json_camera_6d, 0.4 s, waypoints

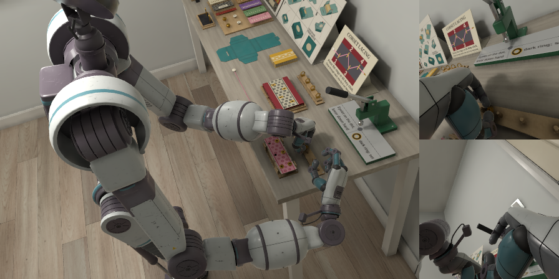R 359 54 1481, -25 -67 70, 55 -69 -47, 10, tips 24 37 133, 26 80 135, 8 54 93. L 349 26 1671, 17 67 72, -56 67 -49, 1, tips 25 -42 133, 27 -72 135, 9 -54 82. Base. Camera 1293, -17 -67 -72
{"right": {"position": [0.359, 0.054, 1.481], "rotation": [-0.796, -0.274, -0.540, 0.553, -0.691, -0.465], "gripper": 0.010, "thumb": [0.024, 0.037, 0.133], "index": [0.026, 0.080, 0.135], "middle": [0.008, 0.054, 0.093]}, "left": {"position": [0.349, 0.026, 1.671], "rotation": [0.811, 0.321, -0.489, -0.560, 0.669, -0.489], "gripper": 0.001, "thumb": [0.025, -0.042, 0.133], "index": [0.027, -0.072, 0.135], "middle": [0.009, -0.054, 0.082]}, "base": [0.000, 0.000, 0.000]}

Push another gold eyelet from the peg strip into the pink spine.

{"right": {"position": [0.359, 0.054, 1.481], "rotation": [-0.796, -0.274, -0.540, 0.553, -0.691, -0.465], "gripper": 0.010, "thumb": [0.024, 0.036, 0.134], "index": [0.026, 0.081, 0.135], "middle": [0.008, 0.055, 0.093]}, "left": {"position": [0.337, -0.007, 1.629], "rotation": [0.804, 0.293, -0.518, -0.566, 0.647, -0.511], "gripper": 0.000, "thumb": [0.024, -0.044, 0.132], "index": [0.028, -0.069, 0.134], "middle": [0.009, -0.055, 0.081]}, "base": [0.000, 0.000, 0.000]}
